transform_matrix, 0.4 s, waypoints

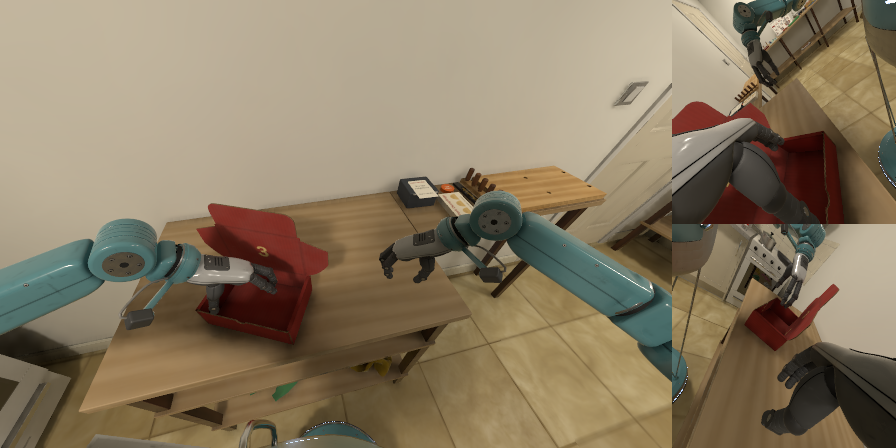R 425 -122 149, 0 0 -100, 20 98 0, 44, tips 15 17 125, 21 76 125, 4 77 126. L 343 217 146, 0 0 -100, -50 87 0, 96, tips 15 12 123, 22 -106 124, 4 -107 126. Base. Camera 126 7 583, 72 6 -69, 8 -100 0
right matrix: -0.980 0.201 0.002 0.425 0.201 0.980 0.000 -0.122 -0.002 0.001 -1.000 0.149; gripper: 0.044; thumb: 0.015 0.017 0.125; index: 0.021 0.076 0.125; middle: 0.004 0.077 0.126
left matrix: -0.867 -0.498 0.002 0.343 -0.498 0.867 0.002 0.217 -0.002 0.001 -1.000 0.146; gripper: 0.096; thumb: 0.015 0.012 0.123; index: 0.022 -0.106 0.124; middle: 0.004 -0.107 0.126
base: 0.000 0.000 0.000

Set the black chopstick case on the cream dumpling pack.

right matrix: -0.980 0.201 0.001 0.425 0.201 0.980 0.001 -0.122 -0.001 0.001 -1.000 0.149
left matrix: -0.867 -0.497 0.001 0.343 -0.497 0.867 0.002 0.217 -0.002 0.002 -1.000 0.146; middle: 0.005 -0.107 0.126
base: 0.032 -0.121 0.073
